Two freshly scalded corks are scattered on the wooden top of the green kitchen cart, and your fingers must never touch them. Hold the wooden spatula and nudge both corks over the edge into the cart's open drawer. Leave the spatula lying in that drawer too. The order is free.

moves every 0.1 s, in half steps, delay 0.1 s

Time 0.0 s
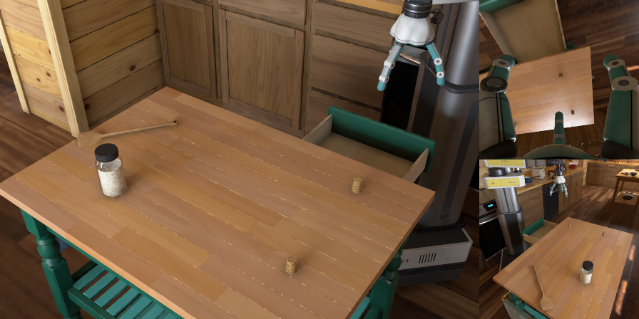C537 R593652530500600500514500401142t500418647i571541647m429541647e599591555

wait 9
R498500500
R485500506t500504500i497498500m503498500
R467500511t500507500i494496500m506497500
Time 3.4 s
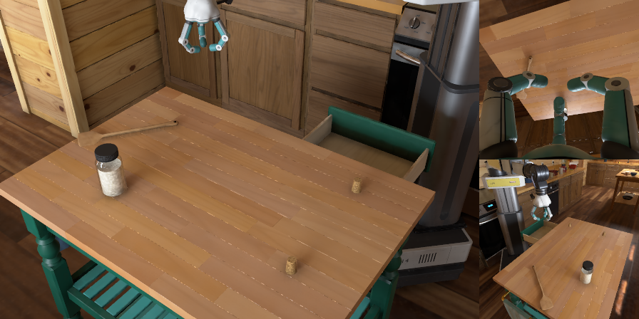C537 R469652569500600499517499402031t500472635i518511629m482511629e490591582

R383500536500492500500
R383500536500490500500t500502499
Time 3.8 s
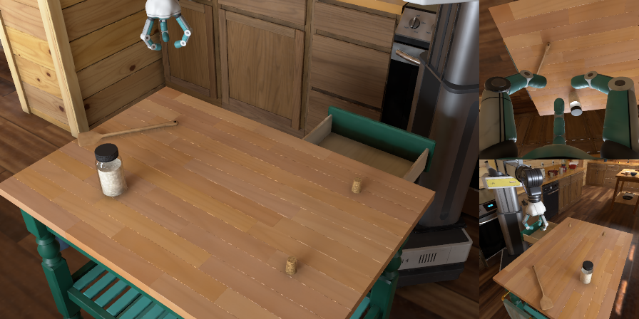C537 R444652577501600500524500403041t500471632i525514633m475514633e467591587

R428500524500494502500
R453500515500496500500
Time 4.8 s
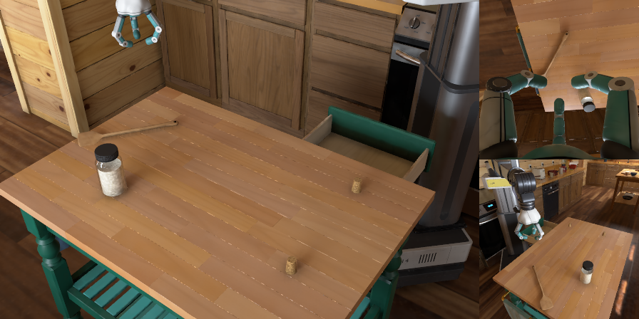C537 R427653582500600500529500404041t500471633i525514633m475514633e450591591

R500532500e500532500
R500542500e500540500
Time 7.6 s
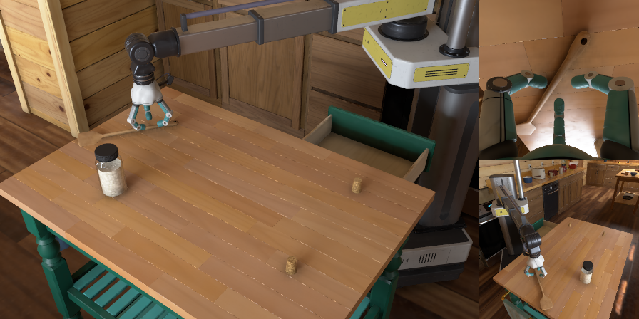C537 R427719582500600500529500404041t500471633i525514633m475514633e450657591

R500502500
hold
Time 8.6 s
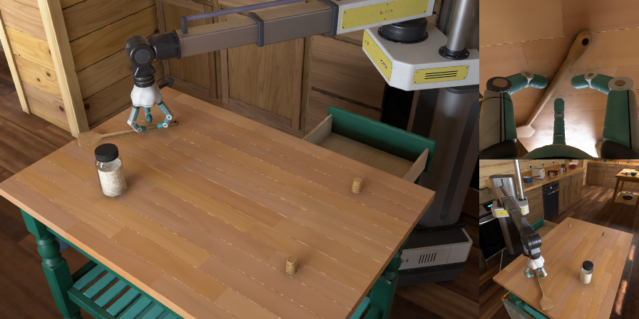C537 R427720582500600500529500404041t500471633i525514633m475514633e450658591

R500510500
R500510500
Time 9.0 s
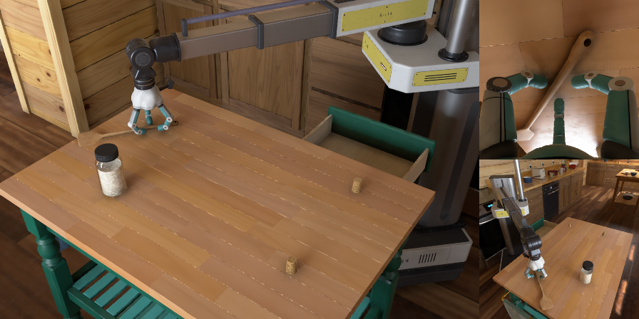C537 R427722582500600500529500404041t500471633i525514633m475514633e450661591

R500508500
R500508500
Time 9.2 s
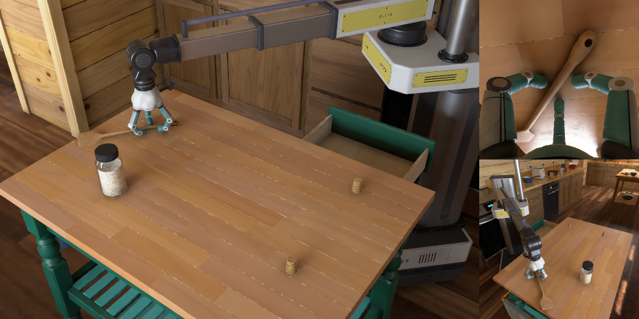C537 R427723582500600500529500404041t500471633i525514633m475514633e450661591

R500500500e500500500
hold
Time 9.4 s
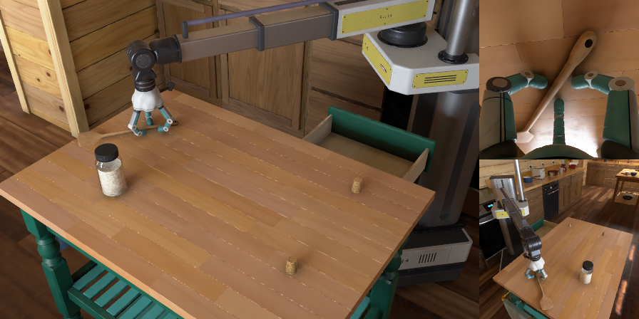C537 R427724582500600500529500404041t500472632i524514632m475514631e450662591

hold
hold
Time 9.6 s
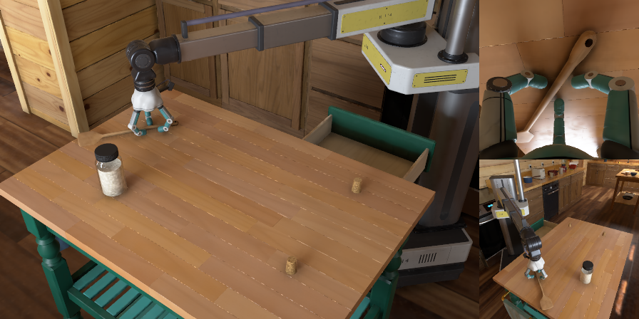C537 R427723582500600500529500404041t500471632i525514632m476514632e450662591

hold
Rt500502500i499499501m501500501
Rt500505500i496498500m504498500
hold
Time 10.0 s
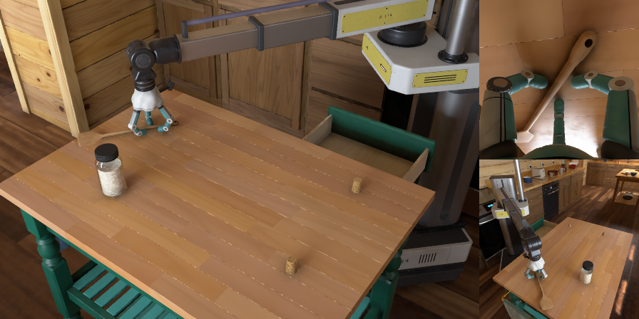C537 R427723582500600500529500404040t500472632i524514632m476514632e450662591

Rt500504500i496497500m504498500
Rt500503500i496498500m504498500
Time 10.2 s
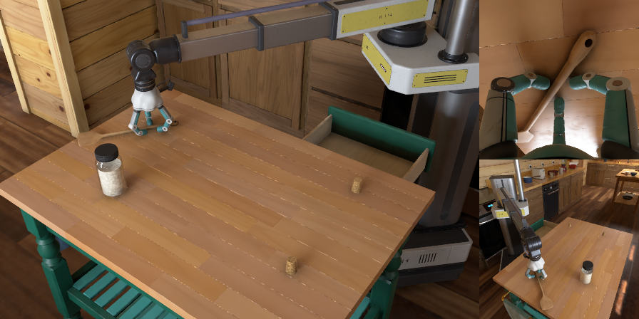C537 R427723582500600500529500404033t500476632i522513632m478513632e450662591

Ri496498500m504498500
Rt500503500i496498500m504498500
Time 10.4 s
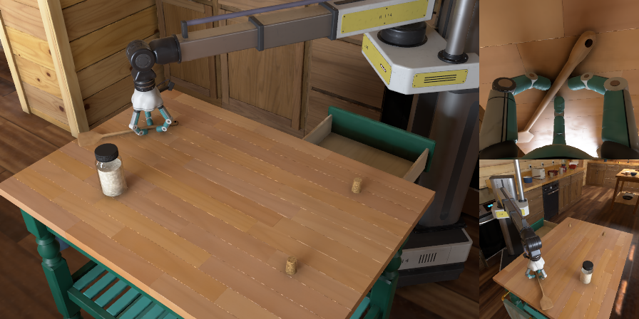C537 R427723582500600500529500404029t500477632i520511632m480512632e450662591

Rt500503500i496498500m504498500
Rt500503500i496497500m504498500
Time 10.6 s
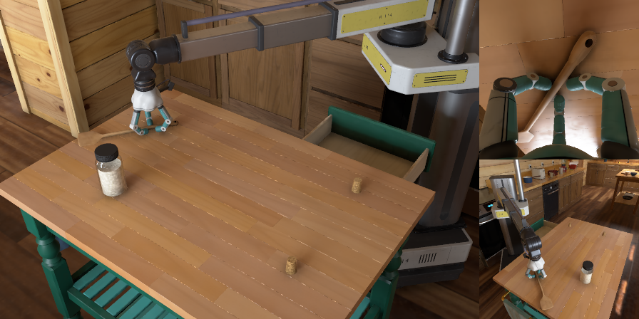C537 R427723582500600500529500404025t500479632i517510632m483510632e450662591

Rt500503500i496497500m504497500
Rt500504500i496497500m504497500
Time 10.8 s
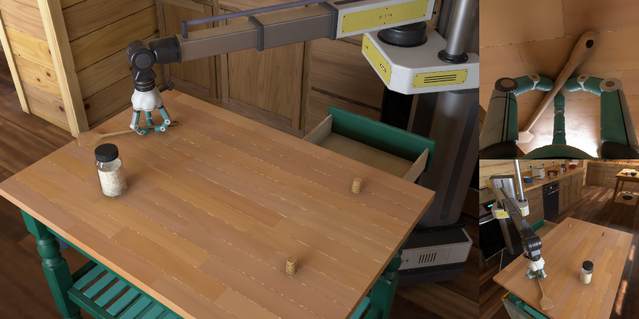C537 R427723582500600500529500404020t500481632i515509632m485509632e450662591

Rt500504500i496498500m504497500
Rt500499500i496498500m504498500
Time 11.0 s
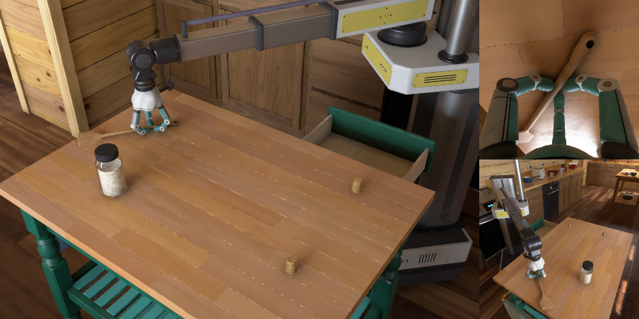C537 R427723582500600500529500404015t500482633i513508633m487508632e450662591

Ri496497500m504497500
Ri496497500m504497500
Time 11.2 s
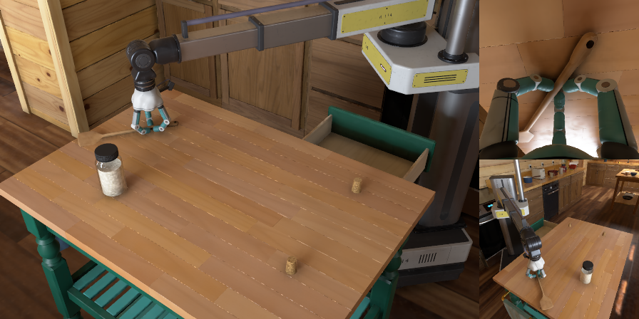C537 R427723582500600500529500404014t500482633i511507633m489507633e450662591

Ri496497500m504497500
Ri496497500m504497500
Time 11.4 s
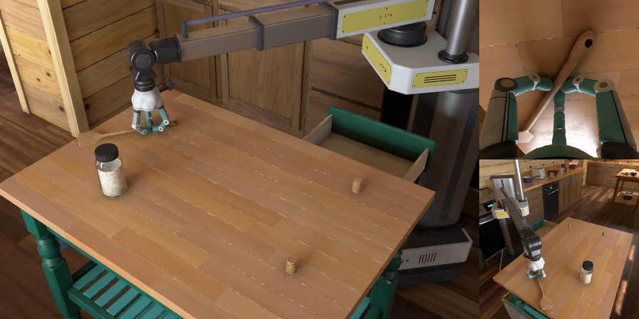C537 R427723582500600500529500404011t500480633i509506633m491506633e450662591

Ri496497500m504497500
Ri496497500m504497500
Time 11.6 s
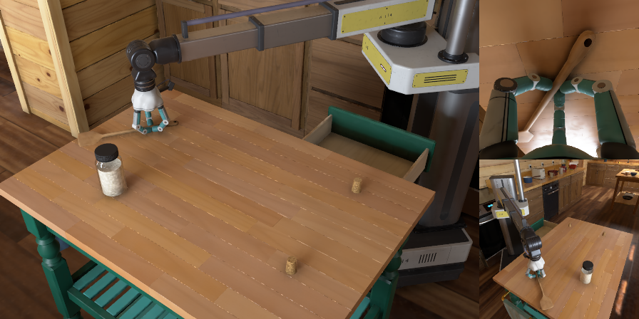C537 R427723582500600500529500404009t500480633i508505633m492505633e450662591

Rt500508496i492495493m508495493
Rt500516490i483490483m517490483
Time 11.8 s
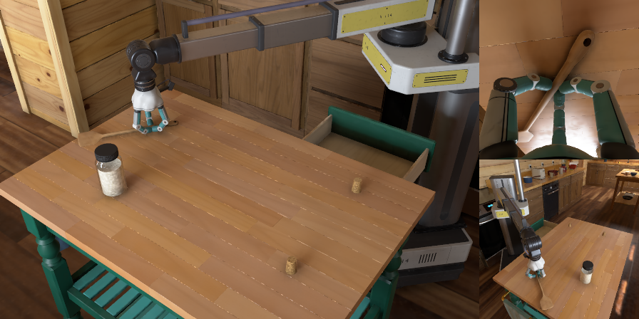C537 R427723582500600500529500404008t500479633i507504633m493504633e450662591

Rt500522485i477486473m523487473
Ri478487476m522487476
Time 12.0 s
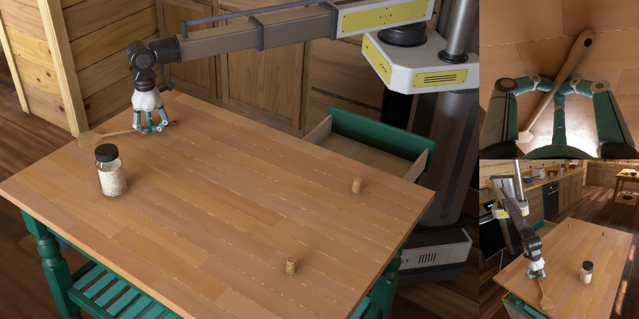C537 R427723582500600500529500404005t500482632i506504631m495504631e450662591

Rt500520486i478486476m522486476
hold
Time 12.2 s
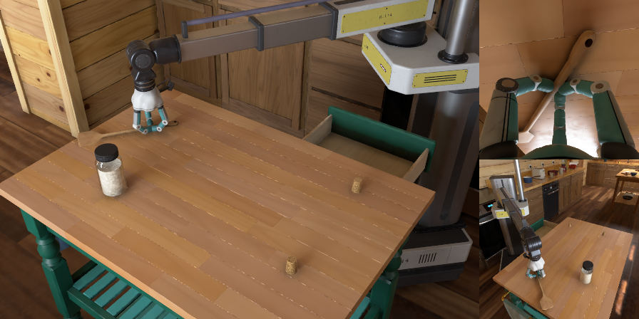C537 R427723582500600500529500404004t500483631i505504631m495504631e450662591

hold
R500498500
R500492500
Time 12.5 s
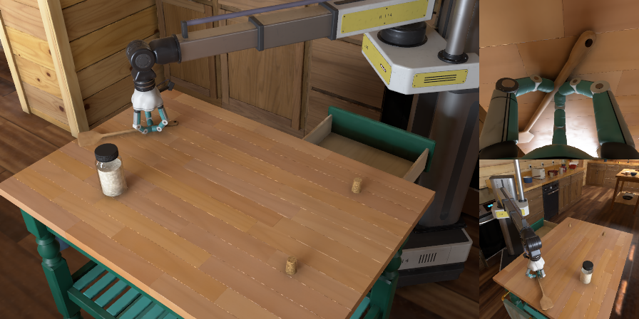C537 R427723582500600500529500404004t500483632i505504632m495505631e450662591

R500480500e500480500
R500464500e500466500
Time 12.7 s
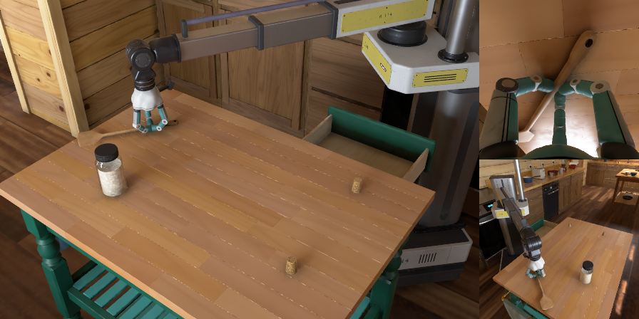C537 R427722582500600500529500404004t500483632i505504632m495505632e450661591

R500450500e500456500
R500440500e500452500
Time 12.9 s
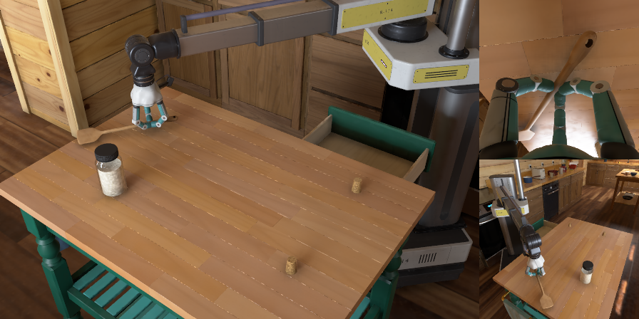C537 R427718582500600500529500404004t500483632i505504632m495505632e450658591

R500438500e500454500
R500442500e500454500
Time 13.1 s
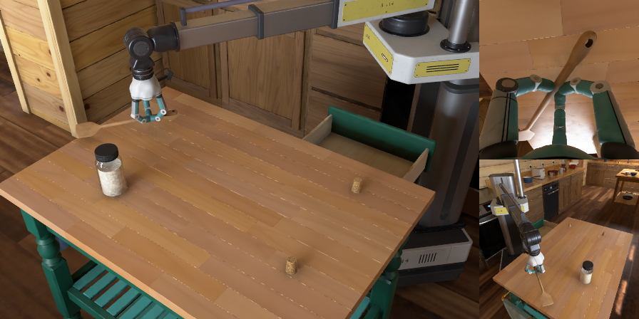C537 R427713582500600500529500404004t500483632i505504632m495505632e450653591

R500442500e500454500
R500440500e500454500
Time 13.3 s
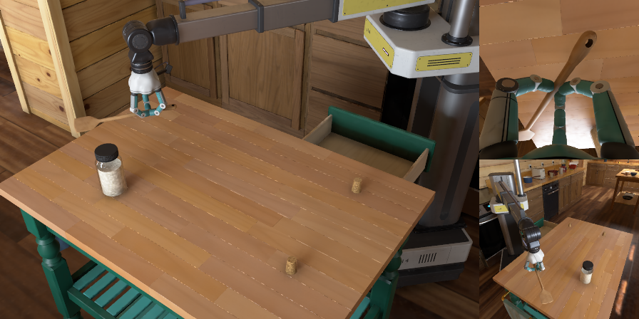C537 R427708582500600500529500404004t500483632i505504632m495505632e450648591

R500440500e500454500
R500442500e500454500
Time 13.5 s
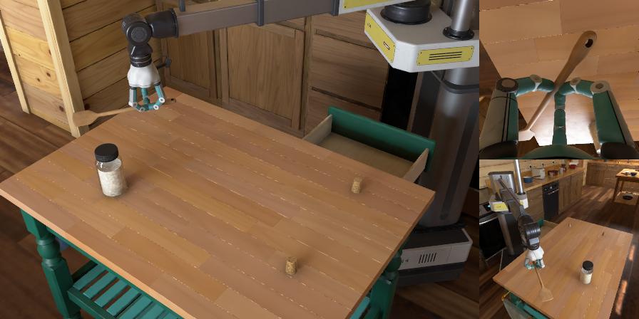C537 R427703582500600500529500404004t500483632i505504632m495505632e450643591

R500446500e500454500
R500456500e500456502
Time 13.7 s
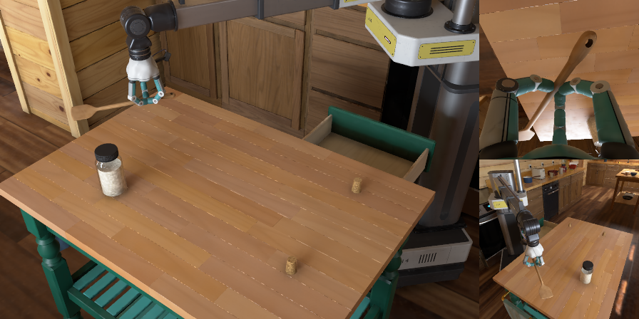C537 R427698582500600500529500404004t500483632i505504632m495505632e450638591

R500472502e500474502
hold
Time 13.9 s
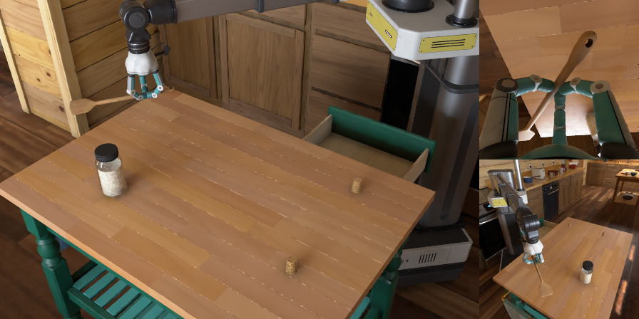C537 R427694582500600500529500404004t500483632i505504632m495505632e450633591

R500502500
hold
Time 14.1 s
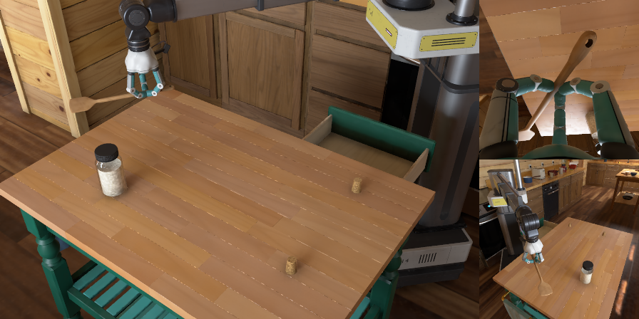C537 R427693582500600500529500404004t500483632i505504632m495505632e450632591

hold
R500500498
R499500490498508504500
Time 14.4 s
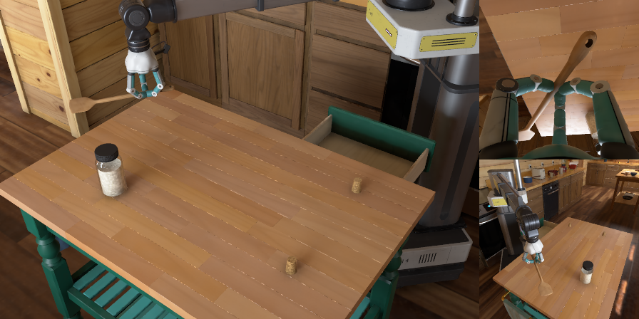C537 R427693582500600500529500404004t500483632i505504632m495505632e450632591

R498500478497518508500
R496498458493532515500
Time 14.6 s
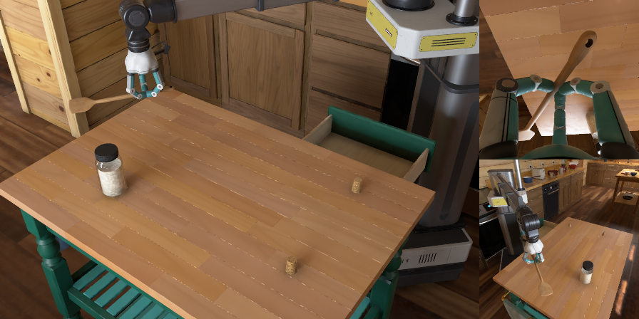C537 R427693581499600500527500404004t500483632i505504632m495505632e451632591

R494496438490544519500
R496494422484556522500
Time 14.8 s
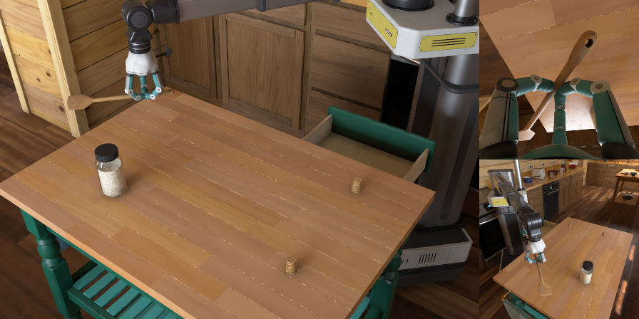C537 R426693577495600498516499401004t500483632i505504632m495505632e453632588

R497490412478560524500
R500486405474562523500
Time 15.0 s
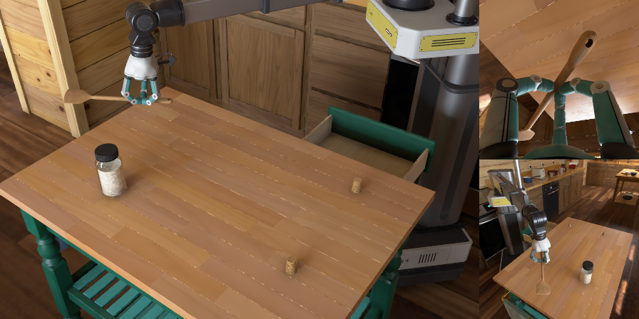C537 R425693569486599495497494400004t500483632i505504632m495505632e457632583

R504484399470560519500
R507482395466560518500
